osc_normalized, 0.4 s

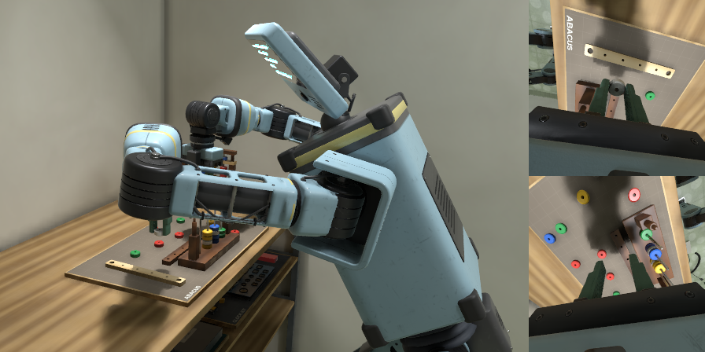R 510 -77 160, 0 0 -100, -97 24 0, 38. L 493 168 130, 1 0 -100, 100 -1 1, 25. Base. Camera -96 1141 573, 32 -91 -26, -94 -34 5

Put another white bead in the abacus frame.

[0.382, -0.302, -0.348, 0.000, -0.002, -0.333, 0.30, -0.177, -0.363, 0.195, 0.000, 0.000, 0.000, 1.00, 0.000, 0.000, 0.000]
